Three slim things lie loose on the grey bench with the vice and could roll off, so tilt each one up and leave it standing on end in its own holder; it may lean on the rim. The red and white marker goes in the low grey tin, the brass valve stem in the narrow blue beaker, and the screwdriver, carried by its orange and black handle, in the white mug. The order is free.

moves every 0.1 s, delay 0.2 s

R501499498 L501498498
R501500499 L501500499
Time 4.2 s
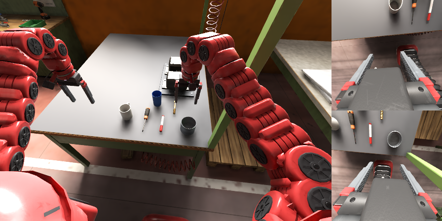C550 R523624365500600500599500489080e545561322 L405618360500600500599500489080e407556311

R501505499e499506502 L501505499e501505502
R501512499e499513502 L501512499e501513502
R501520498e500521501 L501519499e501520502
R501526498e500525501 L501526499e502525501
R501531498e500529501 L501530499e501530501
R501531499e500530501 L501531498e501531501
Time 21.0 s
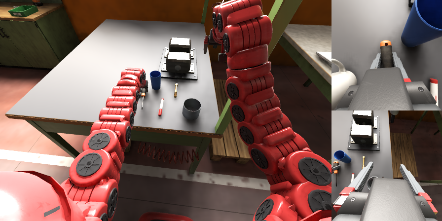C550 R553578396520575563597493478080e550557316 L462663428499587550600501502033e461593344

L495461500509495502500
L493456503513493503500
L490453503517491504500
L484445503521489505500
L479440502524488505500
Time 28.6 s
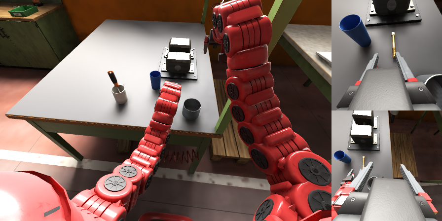C550 R553578396519575563597493478080e550558317 L508649413504569572600502493050e491621319

L509511502
L503505501
hold
hold
hold
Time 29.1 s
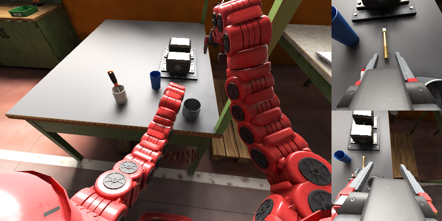C550 R553578396519575563597493478080e550558317 L515656415507572569599500489050e493620322

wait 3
L499498500
hold
hold
L499499499
hold
hold
L499504501
L499509503500501500500
L499515505
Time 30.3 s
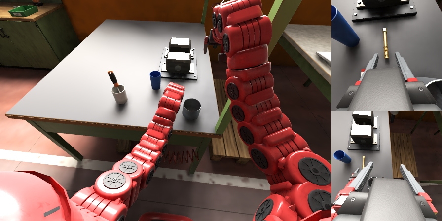C550 R553578396519575563597493478080e550558317 L514656415508572569599500489050e493620322

L500518505
L500515504
L500511503
hold
L500503500
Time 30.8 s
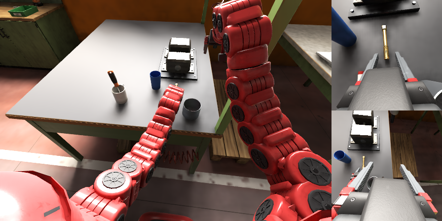C550 R553578396519575563597493478080e550558317 L515662417508572569599500488050e492621323

hold
L500500500500500500460
L500500500500500500460
L500500500500500500460
L500500500500500500464
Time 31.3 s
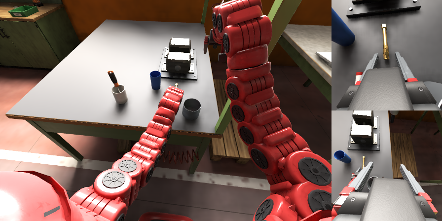C550 R553578396519575563597493478080e550558317 L515664418508572569599500488050e492622324

hold
hold
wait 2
L500494500
L499487500500501501500
L498475501501504504500
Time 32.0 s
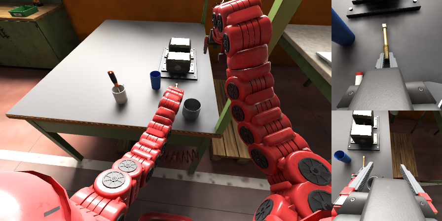C550 R553578396519575563597493478080e550558317 L515664418508572569599500488014e492622324

L496464502502507508500
L494460502503513515500
L493459504505518522500
L493461504505523527500
L493463505506524530500
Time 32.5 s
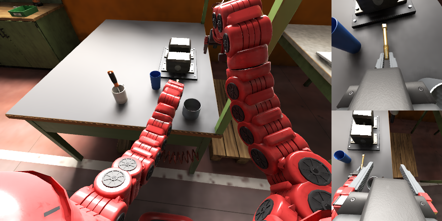C550 R553578396519575563597493478080e550557317 L513654418507572569597511479014e492617325

L492464505505525530500
L491466504504524531500
L490467505504524531500
L490467505503524531500
L490467506503524531500
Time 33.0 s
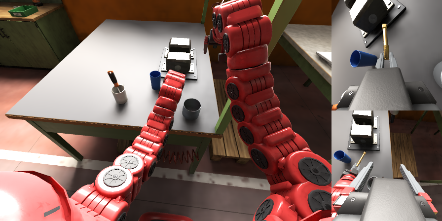C550 R553578396519575563597493478080e550557316 L510640420502570572572549451014e494610326

L490466506503524531500
L489467506502524531500
L488468505502523531500
L488469506501523532500
L488468506501523532500
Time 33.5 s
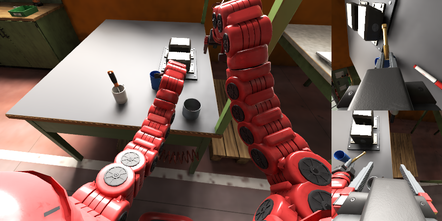C550 R553578396519575563597493478080e550557316 L506627423496567574524572435014e495602329

L487467507500523532500
L487468507500523531500
L486469507500522531500
L485469508500522532500
L484469509499522532500
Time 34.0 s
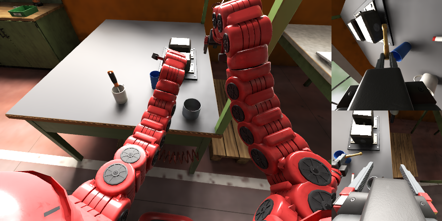C550 R553578396519575563597493478080e550558316 L501615426491565575470570436014e495594331

L483471509498522532500
L481474510497522532500
L480475511497522532500
L478477513497522532500
L476483513496521531500
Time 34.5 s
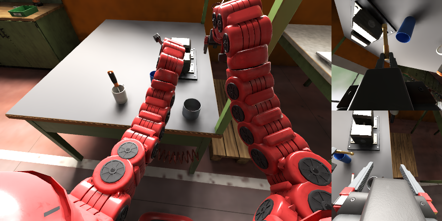C550 R553578396519575563597493478080e550558316 L495604430485562577425544450014e494585334

L475495514496519528500
L477503514497516524500
L481509511498511516500
L486512507499507510500
L492508503
